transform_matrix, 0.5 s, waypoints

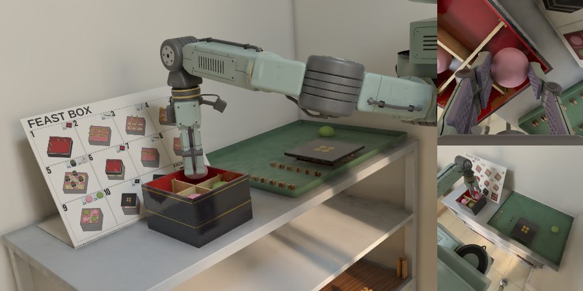R 596 368 123, 0 0 -100, 73 -68 0, 45. Base. Camera -222 1027 458, 71 -64 -28, -69 -72 -10
matrix: 0.679 0.734 -0.002 0.596 0.734 -0.679 -0.003 0.368 -0.003 0.001 -1.000 0.123; gripper: 0.045
base: 0.000 0.000 0.000

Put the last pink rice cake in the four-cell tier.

matrix: 0.680 0.733 0.000 0.596 0.733 -0.680 -0.003 0.369 -0.002 0.002 -1.000 0.094; gripper: 0.049
base: -0.001 0.000 0.001
